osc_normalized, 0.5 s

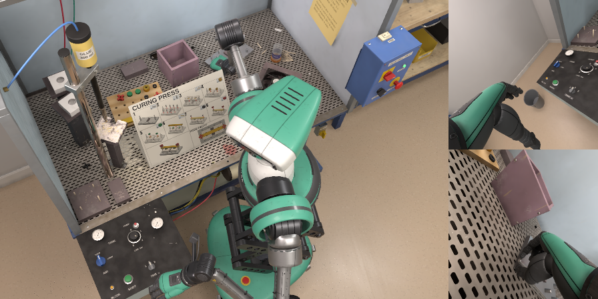R 80 -715 33, -22 -27 -94, 67 -74 5, 7, tips 15 31 124, 16 63 125, 6 43 74, -10 41 65, -21 39 59. L 410 314 254, 0 0 -100, -100 0 0, 96, tips 15 12 123, 21 -106 124, 4 -106 125, -13 -107 122, -28 -104 102. Base. Camera 366 724 1758, -12 -50 -86, -99 17 4

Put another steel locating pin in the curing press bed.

[-0.004, 0.001, 0.005, 0.000, 0.000, 0.000, 0.99, 0.000, 0.027, 0.000, 0.003, -0.035, 0.000, 0.000, 0.000, 0.000, 0.000, -0.006, 0.005, 0.000, 0.000, 0.000, 0.000, 0.000, 0.000, 0.000, 0.000, 0.000, -1.00, 0.000, 0.000, 0.000, 0.000, 0.000, 0.000, 0.000, 0.000, 0.000, 0.000, 0.000, 0.000, 0.000, 0.000, 0.000, 0.000, 0.000, 0.000]
